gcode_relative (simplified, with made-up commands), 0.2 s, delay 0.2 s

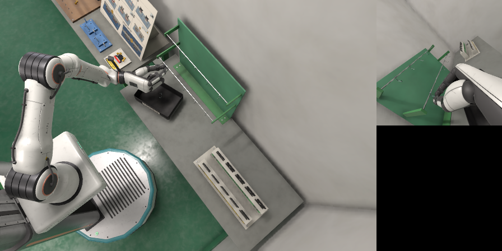R 703 196 165, 99 -1 -14, -1 -100 1, 0, tips 21 57 177, 23 77 179, 9 62 100, -14 58 89, -31 56 81. Base. Camera 434 -340 1186, 18 22 -96, 79 -61 0

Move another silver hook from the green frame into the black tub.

G91 G1 X4.6 Y-0.4 Z2.2
